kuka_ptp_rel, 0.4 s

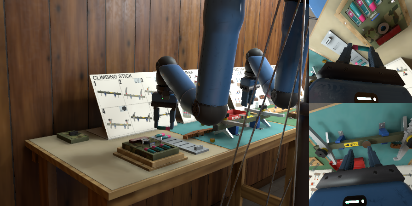R joints 35 -1 122 0 -111 -35, 378 -425 965, 15 -10 -98, 2 99 -10, 42. L joints -20 1 114 0 -112 -34, 414 92 927, 4 -2 -100, 81 58 2, 50. Torso joints 749. Base. Camera -431 922 1226, 72 -67 -18, -67 -74 2

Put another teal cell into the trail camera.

R: PTP_REL {A1 -0.05, A2 -0.01, A3 0.02, A4 -0.03, A5 -0.01, A6 0.04}
L: PTP_REL {A1 11.14, A2 -9.92, A3 10.13, A4 0.34, A5 0.57, A6 -35.50}
L: GRIP(45.8)
